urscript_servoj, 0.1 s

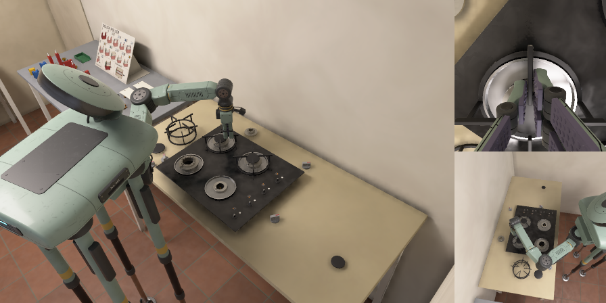R joints -34 104 81 103 75 96 -6, 682 -157 922, 0 1 -100, -90 -43 0, 7. Torso joints 615. Base. Camera -442 -815 1972, 64 38 -66, 45 -89 -8
servoj([-0.6006, 1.8089, 1.4127, 1.8051, 1.3025, 1.6714, -0.1100])
rq_move(240)
set_torso([0.615])
set_base([0.000, 0.000, 0.0000])

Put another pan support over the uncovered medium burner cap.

servoj([-0.6005, 1.8119, 1.4094, 1.8032, 1.2992, 1.6739, -0.1094])
rq_move(161)
